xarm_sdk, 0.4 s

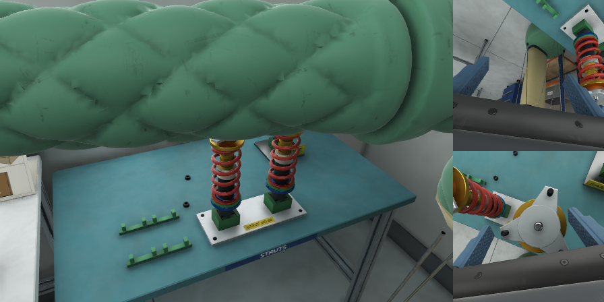R 554 204 335, 39 31 -87, 61 -79 0, 110. L 547 640 383, -43 -25 -86, 51 -86 0, 110. Camera -136 605 744, 79 -27 -55, -31 -95 2
right.set_servo_cartesian([554.1, 203.5, 334.9, -179.8, -29.8, 37.8])
right.set_gripper_position(850)
left.set_servo_cartesian([547.1, 639.6, 383.2, -179.9, 30.2, 30.4])
left.set_gripper_position(850)

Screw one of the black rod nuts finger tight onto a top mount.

right.set_servo_cartesian([513.7, 146.6, 358.0, -179.8, -29.9, 37.8])
left.set_servo_cartesian([570.3, 601.4, 322.9, -179.9, 23.7, 42.6])
left.set_gripper_position(345)
